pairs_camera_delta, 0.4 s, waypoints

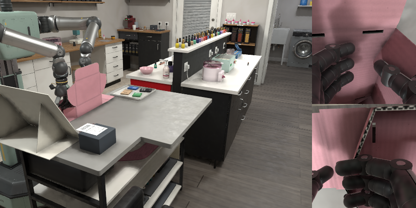R -499 30 1418, -1 93 36, 41 -32 85, 17, tips 0 -51 142, 23 -19 115, 0 -17 120, -23 -18 114. L -397 -25 1575, 15 99 -1, 86 -14 -49, 26, tips 0 23 145, 23 -21 147, 0 -21 147, -23 -21 146. Base. Camera 588, 1 -93 -36

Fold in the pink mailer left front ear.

R: position x=-2 y=+7 z=+4 rotation rx=+0.2 ry=-0.2 rz=+0.0 grip=-1 thumb thumb_x=+0 thumb_y=-1 thumb_z=+0 index index_x=+0 index_y=+5 index_z=+7 middle middle_x=+0 middle_y=+0 middle_z=+0 ring ring_x=+0 ring_y=+6 ring_z=+8 | L: position x=+2 y=-1 z=+0 rotation rx=-0.1 ry=+0.1 rz=+0.0 grip=+1 thumb thumb_x=+0 thumb_y=+1 thumb_z=+1 index index_x=+0 index_y=+0 index_z=+0 middle middle_x=+0 middle_y=+0 middle_z=+0 ring ring_x=+0 ring_y=+0 ring_z=+0 | base forward=+0 left=+0 turn_left=+0.0
